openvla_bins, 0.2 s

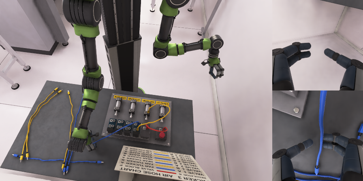R -280 345 1020, 20 54 82, 28 77 -58, 21, tips 0 -20 129, 12 18 130, -12 18 131. L 538 -81 1026, 17 98 -3, 0 3 100, 31, tips 0 24 129, 12 -24 130, -12 -24 130. Base. Camera 1073, 2 -51 -86

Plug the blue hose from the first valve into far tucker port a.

119 129 128 131 124 136 42 128 128 128 128 128 128 128 129 128 128 128 128 128 128 128 63 128 128 128 128 128 128 128 128 128 128 128 128
